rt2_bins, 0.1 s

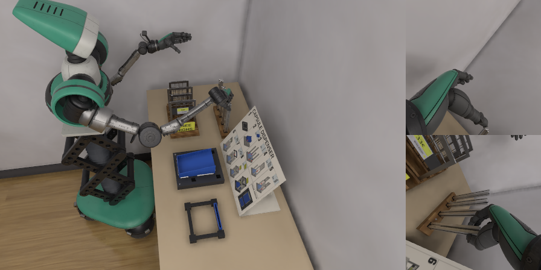R 673 -88 211, 53 0 -85, 0 100 1, 15, tips 15 30 124, 24 60 125, 7 61 125, -10 40 62, -21 40 56. L 499 252 374, 80 -59 -5, -58 -76 -29, 96, tips 15 12 123, 21 -106 124, 4 -106 125, -13 -107 122, -28 -104 102. Base. Camera 332 -1114 1209, 14 65 -75, 98 -18 3

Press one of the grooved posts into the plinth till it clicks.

0 128 128 130 128 128 128 255 128 128 128 128 128 128 128 128 128 128 128 127 128 128 128 128 128 128 128 128 128 0 128 128 128 128 128 128 128 128 128 128 128 128 128 128 128 128 128 128
